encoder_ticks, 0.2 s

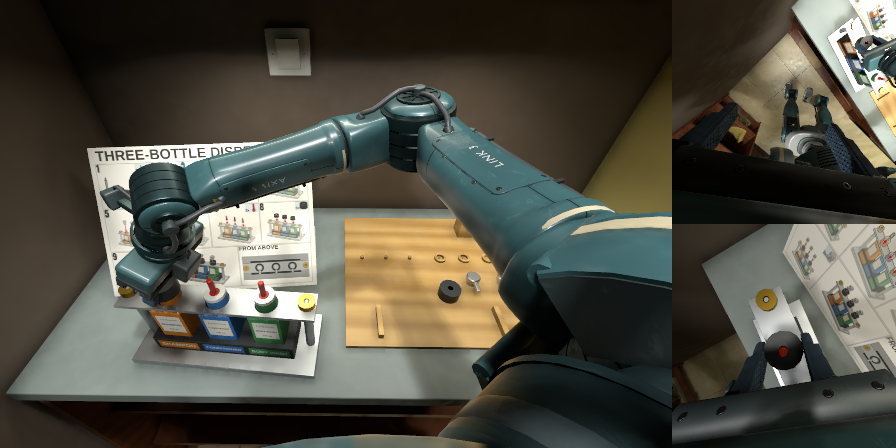R joints 89 25 -96 101 -111 65 -136, 500 -3 157, 35 25 -90, 62 -79 2, 42. L joints -10 141 48 90 -36 110 -142, 331 253 542, 0 0 -100, 0 -100 0, 110. Torso joints 463. Base. Head -35 41. Camera 98 -49 549, 61 -43 -66, -58 -82 0
3060,2328,950,3200,789,2789,495,42,1934,3648,2595,3075,1643,3302,433,110,463,0,0,2048,1648,2518

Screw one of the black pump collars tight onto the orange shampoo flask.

3056,2324,949,3195,794,2788,492,33,1933,3648,2595,3074,1643,3302,433,110,463,0,0,2048,1649,2517
